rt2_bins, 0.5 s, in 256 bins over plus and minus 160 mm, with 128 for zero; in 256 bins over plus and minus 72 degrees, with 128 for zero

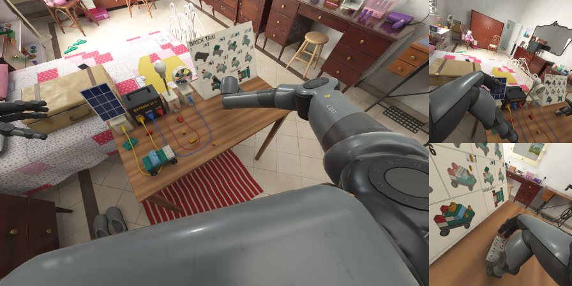R 735 -251 31, 25 14 -96, 50 -87 1, 73, tips 17 2 124, 28 92 125, 6 91 124, -13 40 67. L 468 390 324, 24 -77 -59, -95 -31 1, 96, tips 17 13 122, 29 -106 123, 6 -107 125, -18 -107 121. Camera 116 -14 638, 49 -11 -86, -22 -97 0

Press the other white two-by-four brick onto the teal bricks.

0 128 128 122 128 128 128 79 128 130 127 128 125 128 128 125 128 128 128 129 128 128 128 128 128 128 0 128 128 128 128 128 128 128 128 128 128 128 128
